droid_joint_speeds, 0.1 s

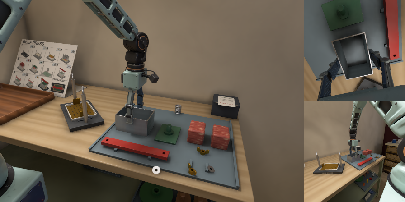R joints 10 35 -17 97 12 50 -115, 506 -195 73, 0 0 -100, -99 12 0, 92. Torso joints 361. Base. Camera -173 -371 440, 90 15 -40, 18 -98 5

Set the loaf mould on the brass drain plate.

[-0.04, -0.18, -0.03, -0.01, -0.07, 0.17, 0.06, 0.39, 0.001, 0.000, 0.000, 0.00]
